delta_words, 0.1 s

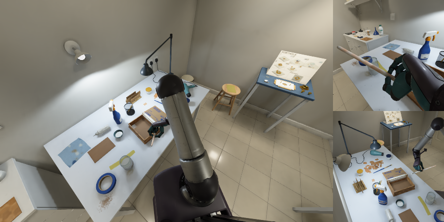R -84 672 349, -31 71 -63, -95 -21 22, 0, tips 18 36 106, 19 57 107, 6 45 63, -10 43 55, -22 42 51. Base. Camera 849, 0 76 65, 100 0 0

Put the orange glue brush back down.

R left 1 down 13 tipaway 3 ccw 12 tipleft 3 open 1t501515492i502487492m500500500r500500500l500500500 B500500500
